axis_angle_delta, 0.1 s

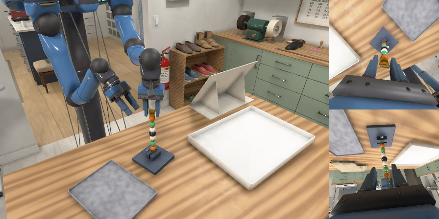R 554 -148 242, 67 15 -73, -22 98 0, 42. L 650 -127 257, 0 0 -100, -83 -56 0, 35. Base. Camera 1186 -654 730, -57 64 -52, 75 66 0

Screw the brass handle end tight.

right position: 0.0 0.0 0.0
left position: 0.0 0.0 0.0; gripper: 1.2
base: 0.0 0.0 0.0
